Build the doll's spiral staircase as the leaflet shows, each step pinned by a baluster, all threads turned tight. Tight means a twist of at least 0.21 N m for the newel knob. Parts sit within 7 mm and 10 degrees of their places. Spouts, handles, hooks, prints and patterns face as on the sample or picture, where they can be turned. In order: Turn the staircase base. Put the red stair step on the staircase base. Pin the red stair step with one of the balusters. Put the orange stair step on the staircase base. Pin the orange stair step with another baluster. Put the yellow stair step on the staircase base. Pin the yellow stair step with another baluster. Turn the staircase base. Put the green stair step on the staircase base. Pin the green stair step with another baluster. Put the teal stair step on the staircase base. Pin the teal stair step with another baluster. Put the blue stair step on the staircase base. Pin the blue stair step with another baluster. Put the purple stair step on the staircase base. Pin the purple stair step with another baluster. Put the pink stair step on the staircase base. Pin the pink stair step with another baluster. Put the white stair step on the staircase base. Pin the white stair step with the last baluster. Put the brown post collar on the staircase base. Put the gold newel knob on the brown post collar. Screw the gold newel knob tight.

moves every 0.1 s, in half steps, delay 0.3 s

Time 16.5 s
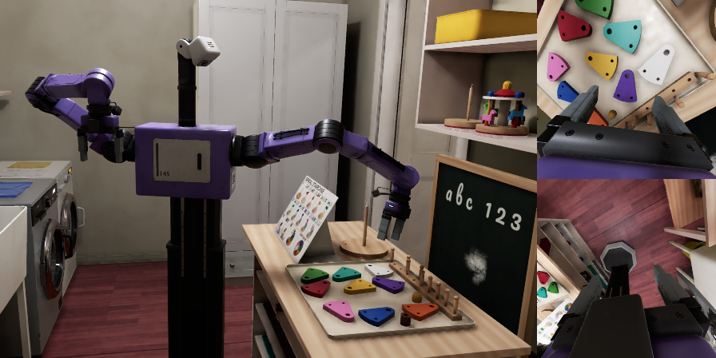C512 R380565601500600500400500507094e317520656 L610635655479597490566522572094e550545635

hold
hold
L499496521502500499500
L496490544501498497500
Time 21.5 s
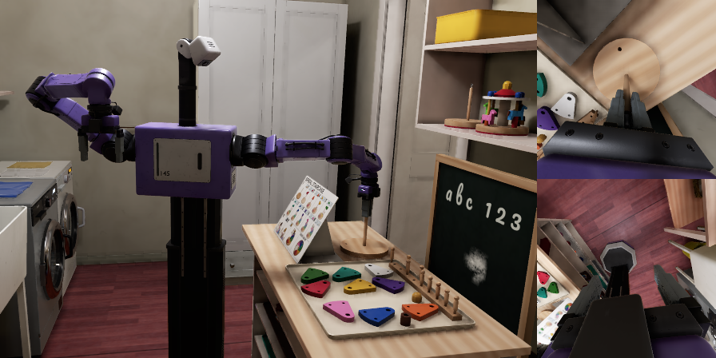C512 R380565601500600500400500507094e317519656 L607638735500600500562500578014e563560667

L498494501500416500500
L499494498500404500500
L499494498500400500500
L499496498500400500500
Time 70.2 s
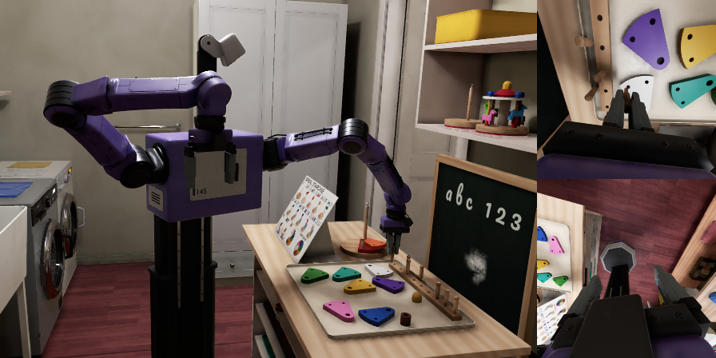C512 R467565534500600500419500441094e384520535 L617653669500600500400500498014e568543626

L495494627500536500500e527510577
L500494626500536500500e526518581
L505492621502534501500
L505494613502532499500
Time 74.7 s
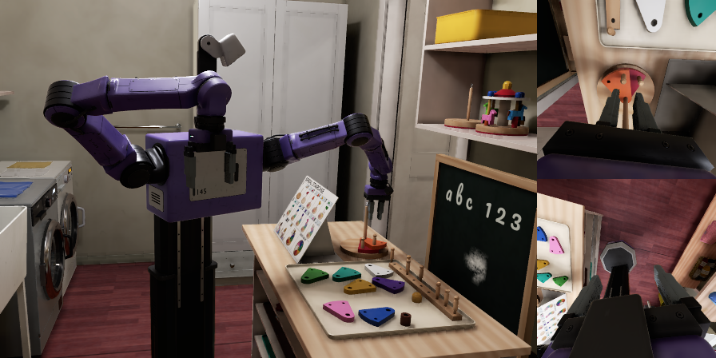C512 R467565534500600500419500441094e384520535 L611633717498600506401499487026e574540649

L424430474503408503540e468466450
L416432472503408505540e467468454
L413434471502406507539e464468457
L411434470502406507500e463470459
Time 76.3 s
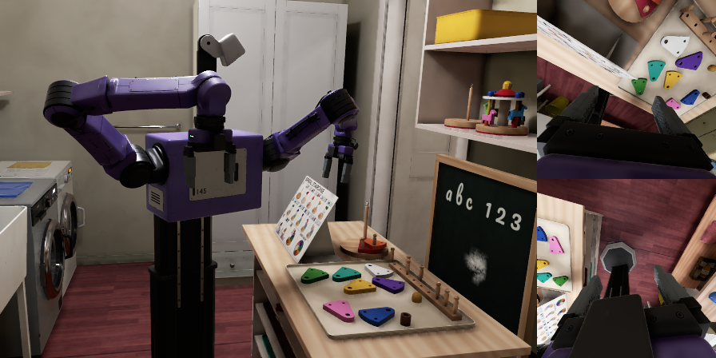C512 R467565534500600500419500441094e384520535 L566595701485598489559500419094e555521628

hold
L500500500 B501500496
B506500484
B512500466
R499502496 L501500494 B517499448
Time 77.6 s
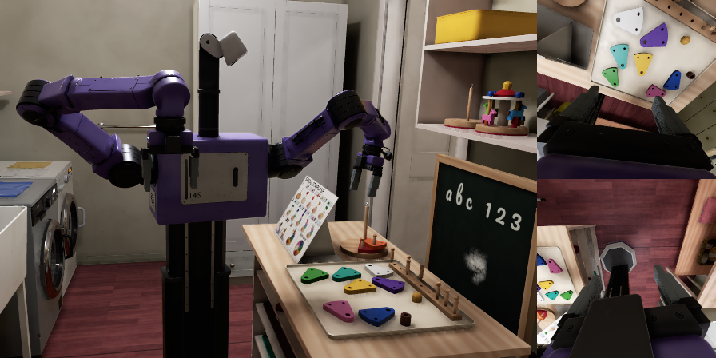C512 R444565520500600500406500466094e364520544 L585596653482598493539500408094e555521587

R503498506
L501502506
hold
hold
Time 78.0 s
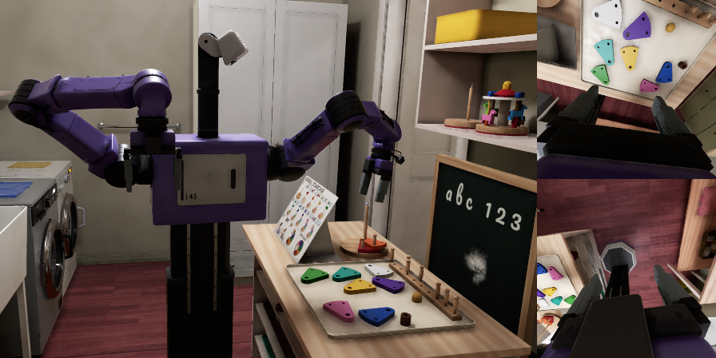C512 R437565517500600500404500473094e359520548 L588595640482598495532501405094e553521576

hold
hold
hold
hold
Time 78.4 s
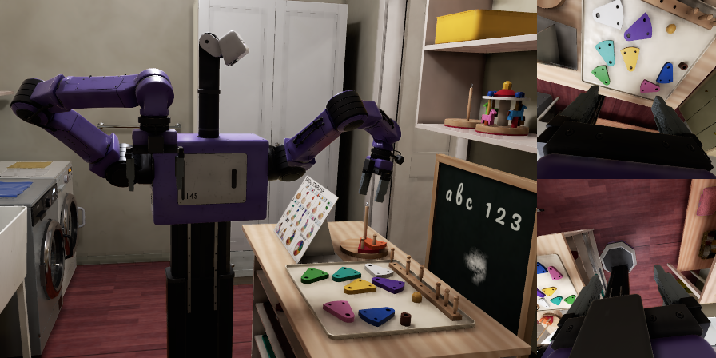C512 R438565518500600500404500473094e360520548 L588596641482598494532500405094e553521577

hold
R500500498
hold
L500506500
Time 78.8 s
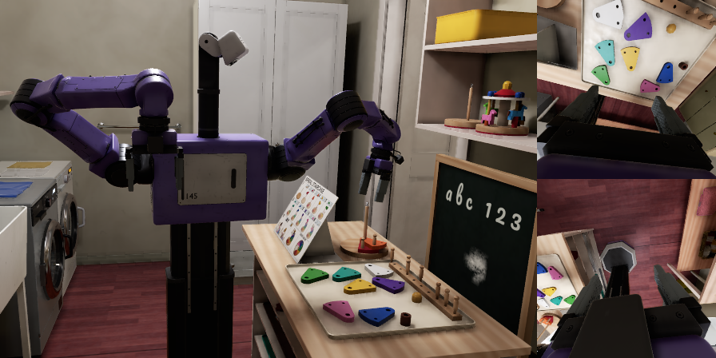C512 R438564518500600500404500473094e360520548 L588596641482598494532500405094e553521577

L500524500
R500500502 L500552500
L500586500e532528501
L500612500e544540502
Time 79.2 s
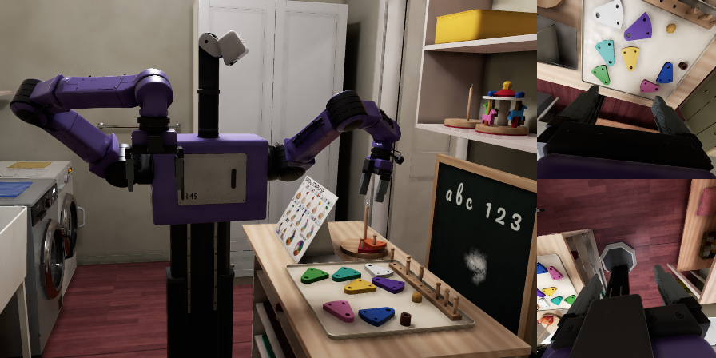C512 R438565518500600500404500473094e360520548 L588596641482598494532500405094e553521577

L500630500e553548507
L500638498e555550513
L500640498e556552519
L500638500e556554523
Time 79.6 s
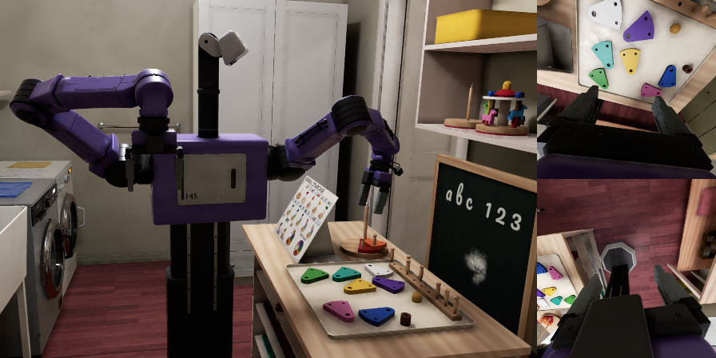C512 R438565518500600500404500473094e360520548 L588608641482598494532500405094e558525577

L498638500e557558529
L498636500e555562531
L500632498e551564534
L502620498e545562534
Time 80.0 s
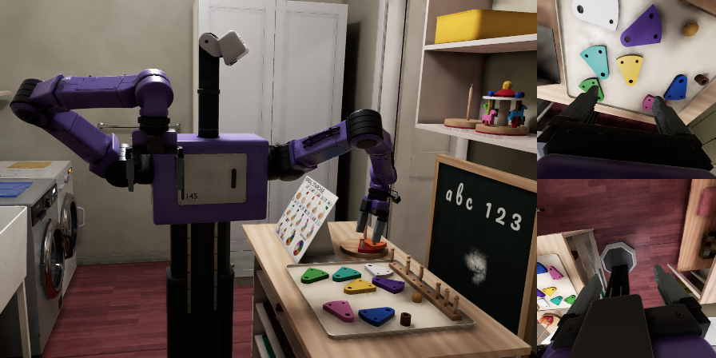C512 R438565518500600500404500473094e360520548 L588633641481598494532500405094e568534580

L500594500e535552531
L500564500
L500532500
L500512500
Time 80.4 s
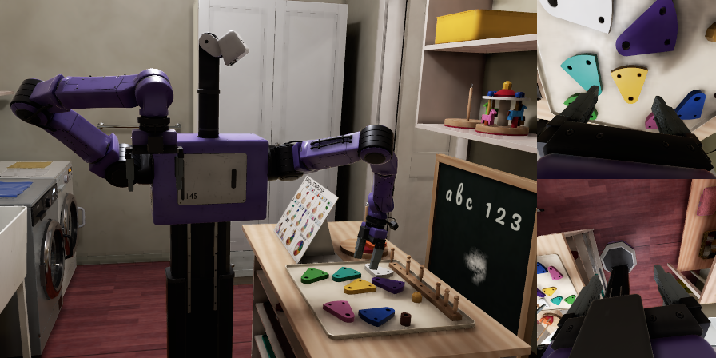C512 R438565518500600500404500473094e360520548 L588656641481598494532500405094e577545586

hold
hold
hold
hold
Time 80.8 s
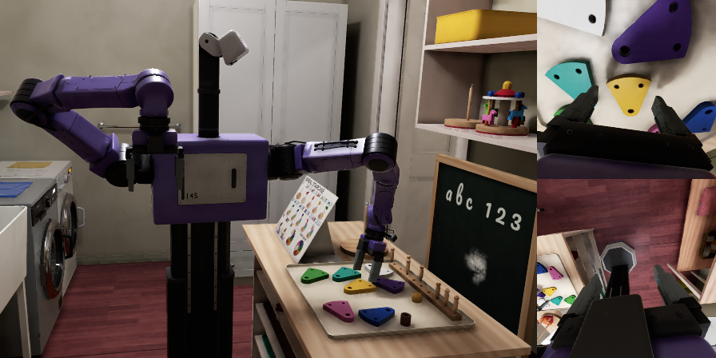C512 R438565518500600500404500473094e360519548 L588664641482598494532500405094e580550589

hold
L500512498
L498526498
L498540500
L498544500
L500540500
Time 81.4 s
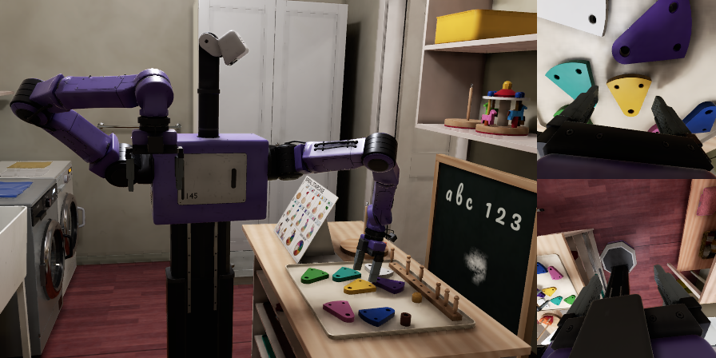C512 R438565518500600500404500473094e360519548 L588665641482598494532500405094e580550589

L500532500
L500520500
hold
hold
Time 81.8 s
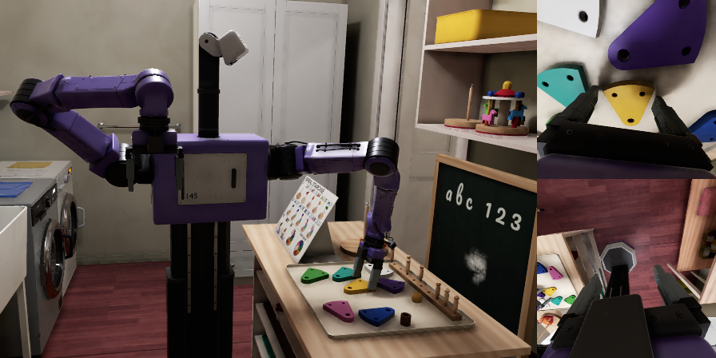C512 R438565518500600500404500473094e360519548 L588672641482598494532500405094e583554592

hold
L500500500500500500460
L500500500500500500460e497504494
L500500500500500500460
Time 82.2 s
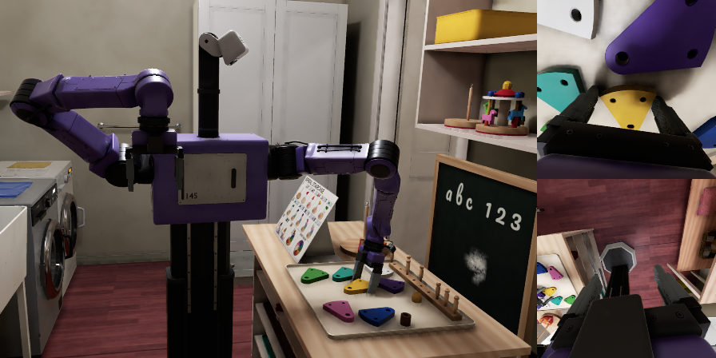C512 R438565518500600500404500473094e360519548 L588674640482598494532500405094e583555593

L500500502500500500490
L500500502500500500490
L500500502500500500490
hold
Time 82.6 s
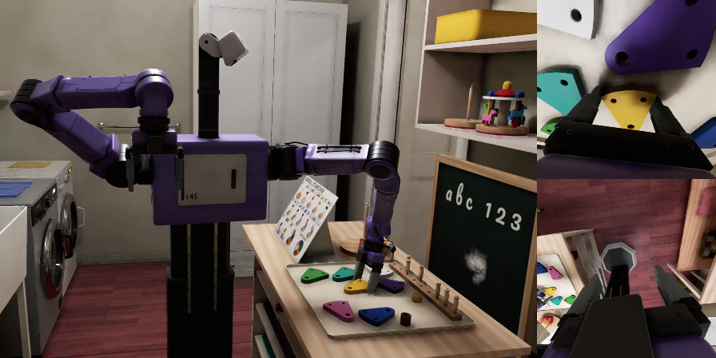C512 R438565518500600500404500473094e360520548 L588674640482598494532500405082e583556592

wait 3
L511488493500506500500
L527474486500516500500
L552454473500532500500
L571438463500544498500
L588422454500554498500e463472447
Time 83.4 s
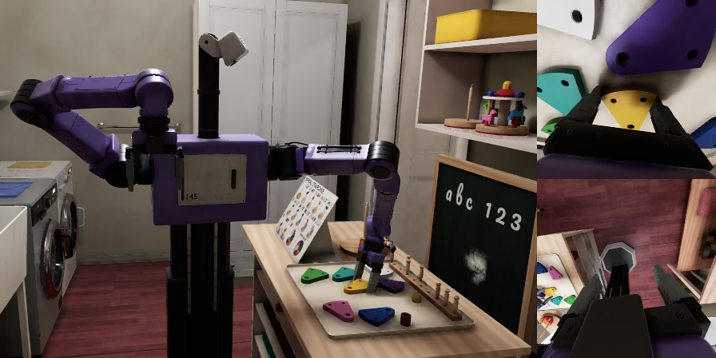C512 R438565518500600500404500473094e360520548 L588674641482598494531500405083e583556592

L598412451500560498500e464470453
L606406448500564500500e466474459
L608406446500566500500e473476472
L610406446500566500500e478476482
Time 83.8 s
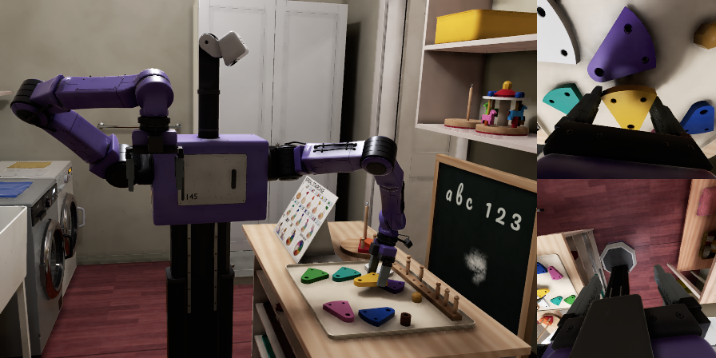C512 R438565518500600500404500473094e360520548 L599665635482598498509500400083e578551585

L608406446500566498500e487480491
L608406448500566498500e494482501
L608406446498566498500e501486508
L610406446498566498500
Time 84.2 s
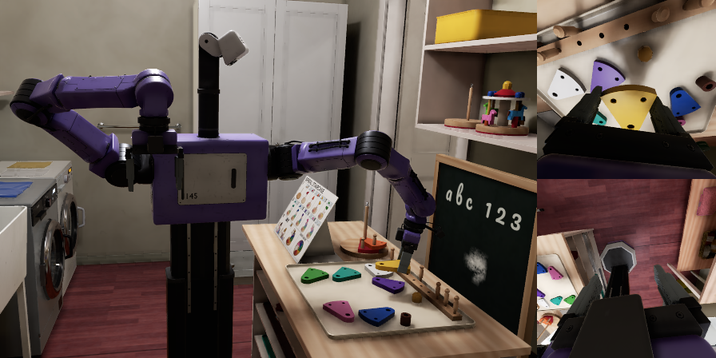C512 R438565518500600500404500473094e360520548 L617648626483598506470500405083e573547579

L608408446498564498500
L600414451500560498500
L587426458500552498500
L565442468500540500500
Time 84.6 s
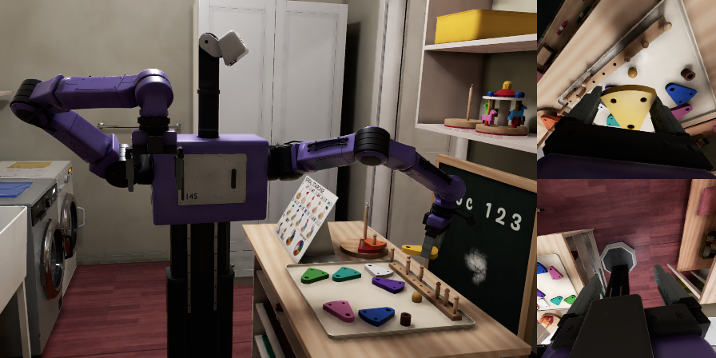C512 R438565518500600500404500473094e360520548 L636632616487598511435500424083e573544580

L546460478500528500500
L525478488500516500500
hold
hold
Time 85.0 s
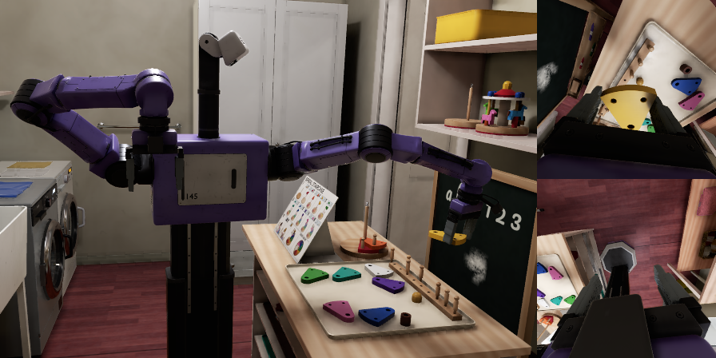C512 R438565518500600500404500473094e360520548 L652618609491599515414500449083e576543586

hold
B500500501
B497500508
B493500521
L500500504 B488500537
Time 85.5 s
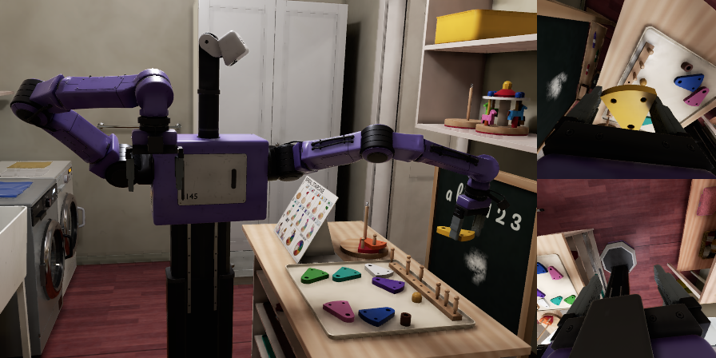C512 R438565518500600500404500473094e360520548 L655616607492599515411500455083e578543588

R502498506 L501500508 B483499551
L500500510 B479499563
B477498572
R500498504 L498498506 B475498576
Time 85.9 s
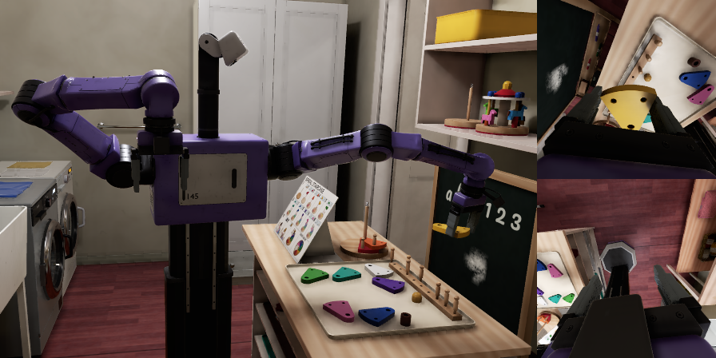C512 R442565519500600500405500468094e363520545 L655616619492598515413501451083e579544596

B474498578
B474498575
B476498572
B479498563
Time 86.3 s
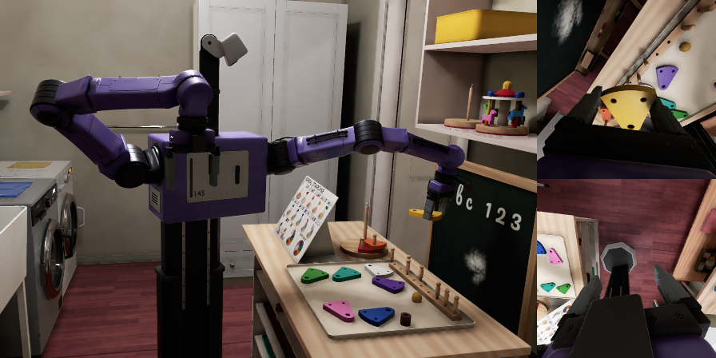C512 R460565528500600500413500450094e377520538 L648616668489599513424500435083e578543630

B483499552
L502498494 B487499537
R499502493 B492499522
L501498492
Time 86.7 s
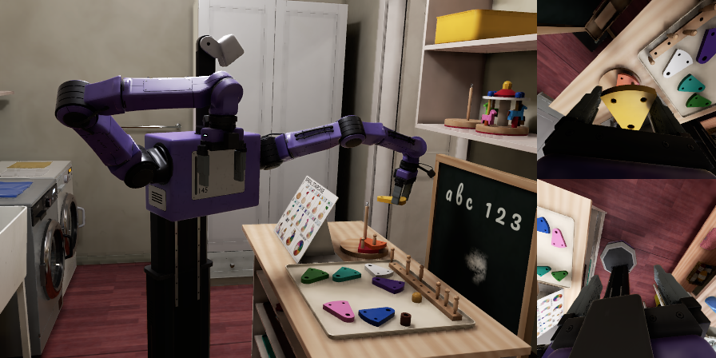C512 R475564541500600500425500433094e392519533 L631616717487599510439500420083e570543665

L502498492
R500502496
hold
hold
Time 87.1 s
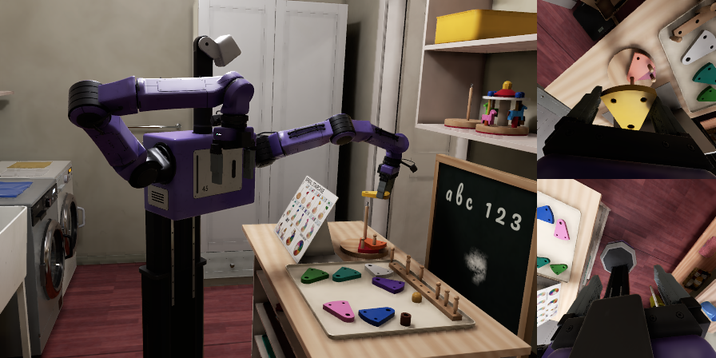C512 R480564546500600500431500428094e398520532 L622616733486599509446500416083e566543677

hold
hold
R499500497
hold
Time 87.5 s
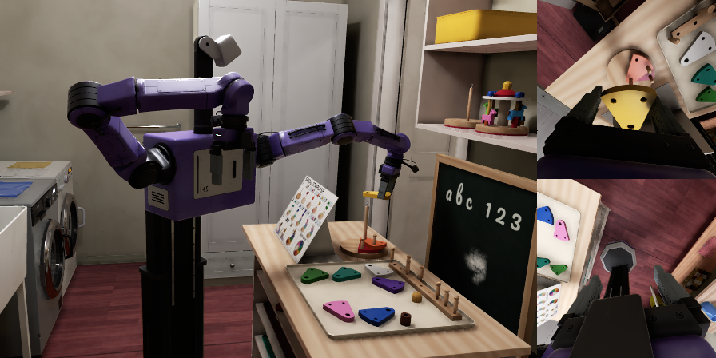C512 R480565545500600500430500428094e397520532 L623616731486599510445500416083e566543676

hold
hold
hold
hold
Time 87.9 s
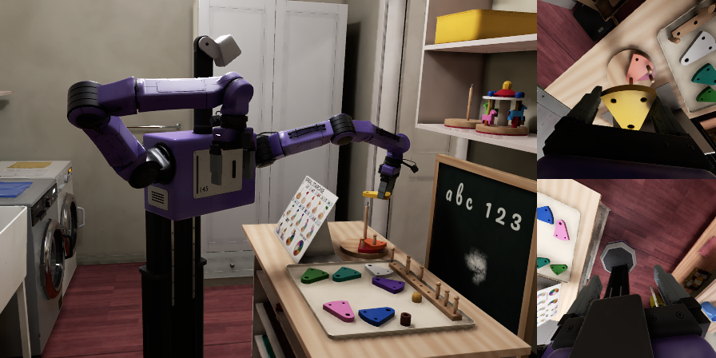C512 R480565545500600500430500428094e397520532 L623616732486599509445500416083e566543676

hold
L502516496
L503534495
L502544496
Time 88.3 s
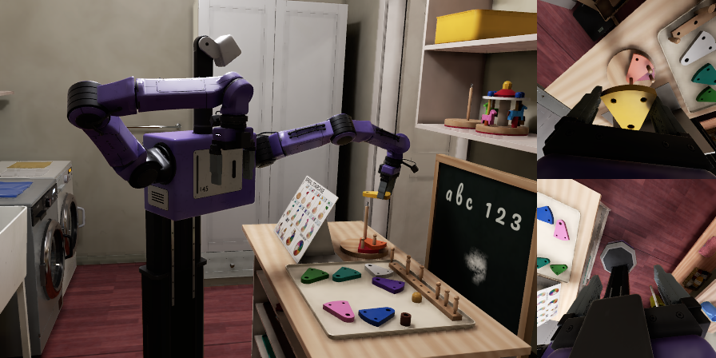C512 R480565546500600500430500428094e397520532 L623616732486599509445500416083e566543676

L501540498
L500536500
L498530499
L498520499
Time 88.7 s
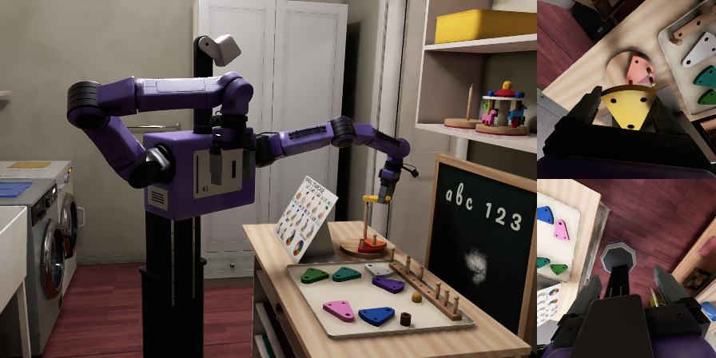C512 R480565546500600500430500428094e397520532 L623621731486599510445500416083e566546676

hold
hold
hold
hold
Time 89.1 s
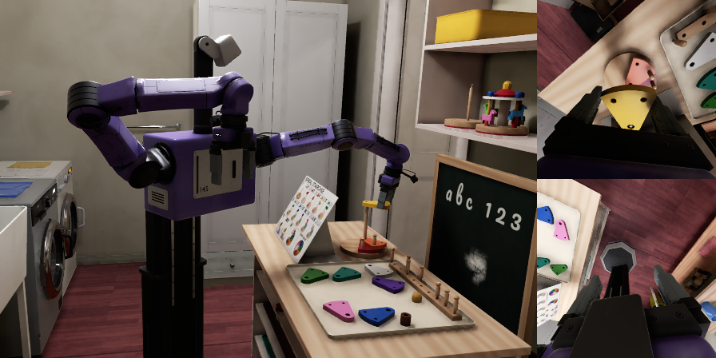C512 R480565546500600500430500428094e397520532 L623626731486599509445500416083e567548677

L500500500
L501502498
L501506498
L501508498
L500510500
L500510500
hold
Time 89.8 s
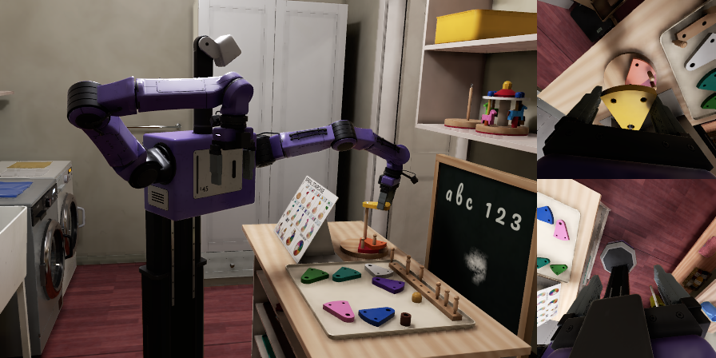C512 R480565546500600500430500428094e397520532 L623627731486599509445500416083e567549677

hold
hold
hold
L500512500
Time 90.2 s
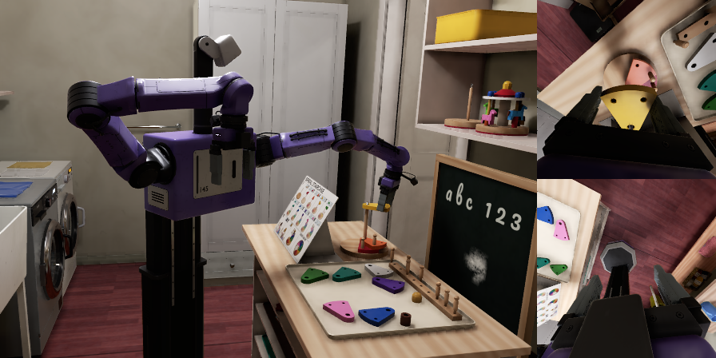C512 R480565546500600500430500428094e397520532 L623628731486599509445500416083e567550677

L500526500
L500538500498500499500
L500540500
L500540500
L501540498
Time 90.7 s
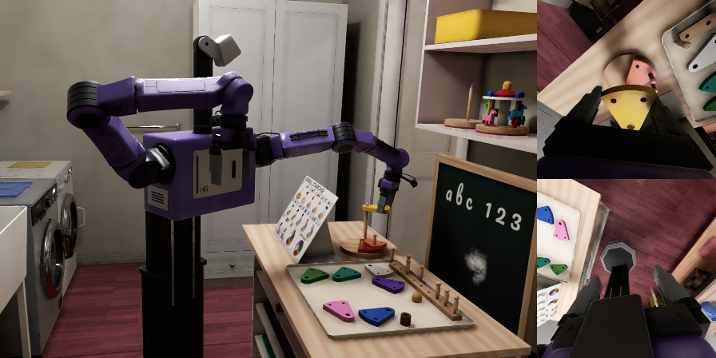C512 R480565546500600500430500428094e397520532 L623631731486599509445500416083e568551677

L501540498501500498500e504526500
L501540498e504526500
L500540500499500497500e504526502
L501540498e503528503
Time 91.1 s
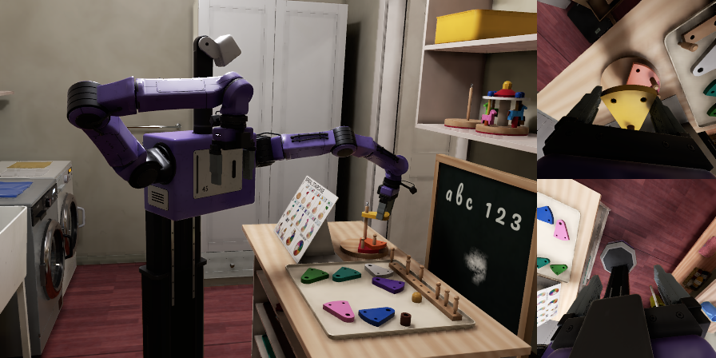C512 R480565546500600500430500428094e397520532 L623638731486599509445500416083e568554678

L502542501
L502542501
L503542499
L501540498499500497500
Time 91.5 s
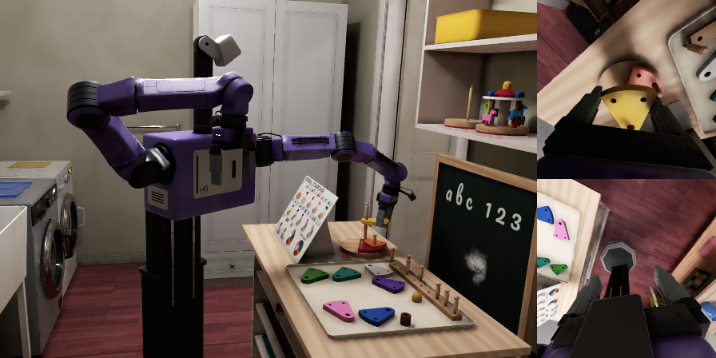C512 R480565546500600500430500428094e397520532 L623645731487599509445500416083e569559678

L501540498
L503540499
L503542499
L503540499
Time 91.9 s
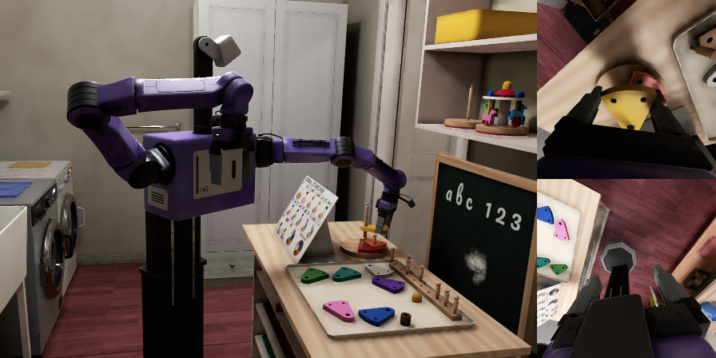C512 R479564546500600500430500428094e397520532 L623653731487599508445500416083e569564680

L503532499
L503524499
L503514499
hold
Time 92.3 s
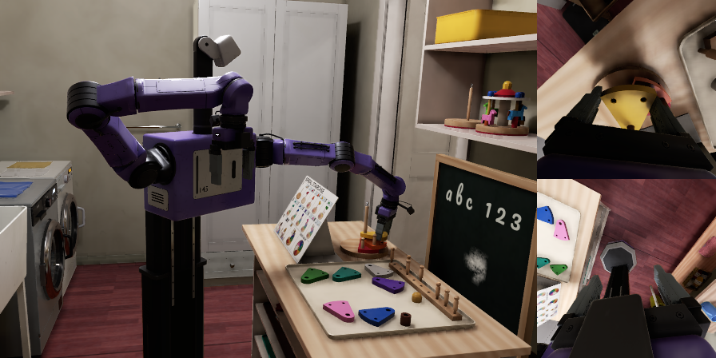C512 R479565546500600500430500428094e397520532 L623660731488599508445500416083e569569682

hold
hold
L503502499499498497510
L503502499499498497507
